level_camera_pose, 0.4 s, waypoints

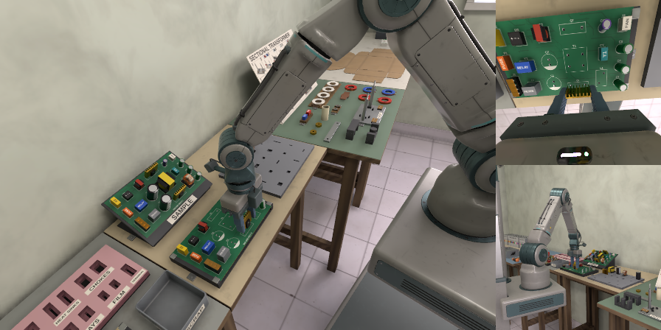R -53 542 452, 0 100 0, 51 0 86, 43. Base. Camera 1398, -6 63 78, 100 9 0
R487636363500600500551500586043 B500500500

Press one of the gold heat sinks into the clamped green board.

R487639363500600500551500586033
